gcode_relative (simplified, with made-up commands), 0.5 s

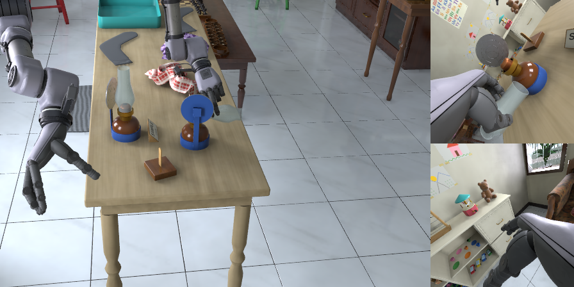R 521 -189 266, 70 36 -62, 32 -93 -17, 96, tips 15 -12 123, 26 105 124, 5 106 125, -16 106 122, -40 102 103. L 10 351 75, 34 26 -90, -92 29 -27, 36, tips 15 -21 124, 23 -71 125, 5 -74 125, -12 -41 57, -27 -39 52. Base. Camera 1334 -275 889, -76 37 -54, 40 91 6

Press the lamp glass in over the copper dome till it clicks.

T2 G91 G1 X5.3 Y-26.4 Z58.8 A-28.3 B-3.5 C14.1 S21.4
